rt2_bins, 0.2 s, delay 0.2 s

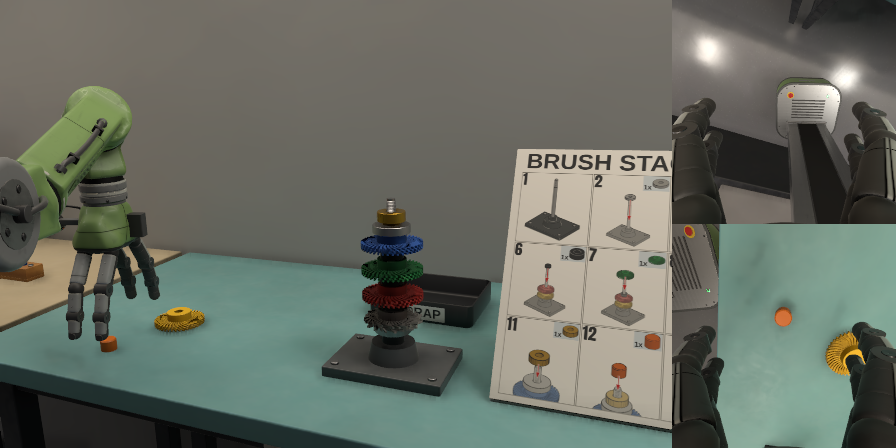R 549 -156 61, 0 0 -100, 100 -6 0, 126, tips 18 -74 146, 18 74 147, -18 74 147, -18 -74 147. L 345 178 166, 0 0 -100, 0 -100 0, 126, tips 18 74 147, 18 -74 147, -18 -74 147, -18 74 147. Base. Camera -233 -551 360, 97 11 -23, 11 -99 -4

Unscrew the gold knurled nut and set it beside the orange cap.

0 127 123 146 128 128 123 41 128 130 128 128 122 128 128 122 128 128 134 128 128 128 128 128 128 128 0 128 128 128 128 128 128 128 128 128 128 128 128 128 128 128
